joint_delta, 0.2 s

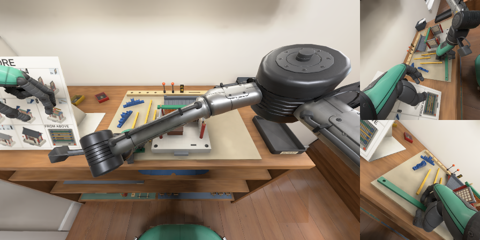R joints 111 -4 -104 106 56 -85 110, 403 162 5, 1 0 -100, 100 10 1, 12, tips 17 28 106, 17 66 107, 7 43 74, -10 40 66, -21 39 59. L joints 145 100 -105 116 114 -83 -28, 413 359 188, 0 0 -100, -64 76 0, 30, tips 15 -25 125, 24 -69 126, 6 -69 125, -10 -40 66, -21 -39 60. Torso joints 153. Base. Head 0 33. Camera 195 0 391, 68 0 -73, 0 -100 0

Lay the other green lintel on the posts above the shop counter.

R500500500500500500500493t500505500i500495500m500500500r500500500l500500500 L500500500500500500500501t500500500i500500500m500500501r500500500l500500500 B500500500 E500500
